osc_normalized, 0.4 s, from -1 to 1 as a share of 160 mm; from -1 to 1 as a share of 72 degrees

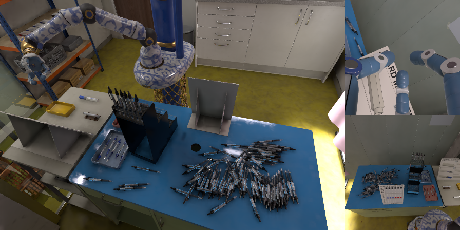R 655 -204 380, 60 78 -18, 79 -55 28, 24, tips 0 -20 146, 17 10 146, -17 10 146. Base. Camera 1039 642 858, -60 -32 -73, -41 91 -7

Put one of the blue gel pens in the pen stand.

[0.014, 0.333, -0.369, -0.408, -0.142, 0.175, 0.65, 0.000, 0.000, 0.000, 0.000, 0.000, 0.000, 0.000, 0.000, 0.000, 0.000, 0.000, 0.000]
